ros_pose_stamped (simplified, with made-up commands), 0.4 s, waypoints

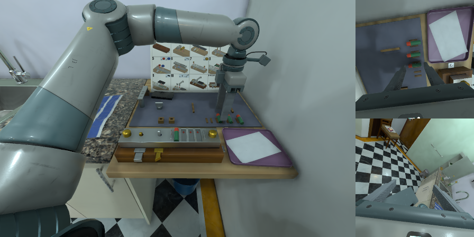R -145 -3 443, -37 78 -51, 60 61 52, 128. L 590 37 41, 0 0 -100, -92 -38 0, 63. Base. Head 22 39. Camera 133 33 349, 72 30 -63, 38 -92 0
right_pose: {position: {x: -0.1448, y: -0.0027, z: 0.4429}, orientation: {x: -0.210, y: -0.842, z: -0.386, w: 0.314}}
right_gripper: {position: 0.1280}
left_pose: {position: {x: 0.5901, y: 0.0369, z: 0.0410}, orientation: {x: 0.831, y: -0.556, z: 0.000, w: 0.000}}
left_gripper: {position: 0.0627}
base: {forward: 0.0000, left: 0.0000, turn_left: 0.000}
head: {pan: 0.391, tilt: 0.676}

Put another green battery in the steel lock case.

right_pose: {position: {x: -0.1447, y: -0.0026, z: 0.4428}, orientation: {x: -0.210, y: -0.842, z: -0.386, w: 0.314}}
left_pose: {position: {x: 0.5896, y: 0.0390, z: 0.0217}, orientation: {x: 0.831, y: -0.556, z: -0.001, w: 0.000}}
